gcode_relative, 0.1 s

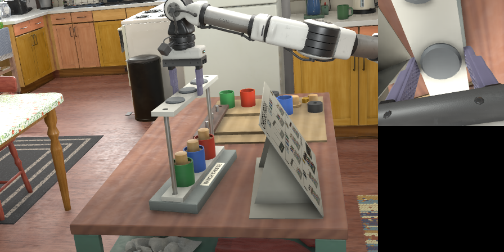R 852 196 1132, 0 0 -100, 99 -15 0, 60. Base. Camera 530 1575 1501, 22 -92 -31, -98 -20 -10

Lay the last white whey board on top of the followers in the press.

G91 G1 X0.7 Y-0.3 Z-2.8 A0.0 B0.0 C0.0 S55.0
